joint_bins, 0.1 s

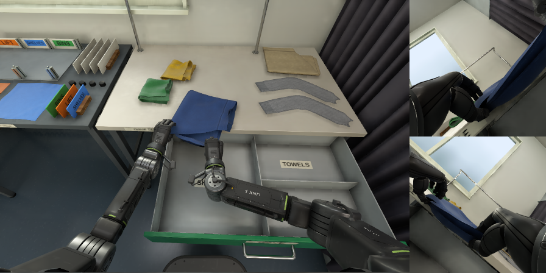R joints 29 20 -77 89 -54 -65 99, 539 -16 803, 72 3 -69, 69 3 72, 1, tips 13 26 104, 18 39 104, 3 40 106, -10 38 103, -23 40 92. L joints 11 11 -19 72 8 14 6, 620 131 797, 80 -22 -56, -54 15 -83, 24, tips 13 -17 105, 18 -55 106, 4 -54 106, -10 -55 102, -23 -53 92. Torso joints 731. Base. Head 0 53. Camera 128 0 1393, 60 0 -80, 0 -100 0

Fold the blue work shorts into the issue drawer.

128 128 128 128 128 128 128 0 128 128 128 128 128 128 128 128 128 128 128 128 128 128 128 128 128 128 128 128 128 128 38 128 127 128 128 130 128 128 129 128 128 129 128 128 129 128 128 128 128 128 128 128
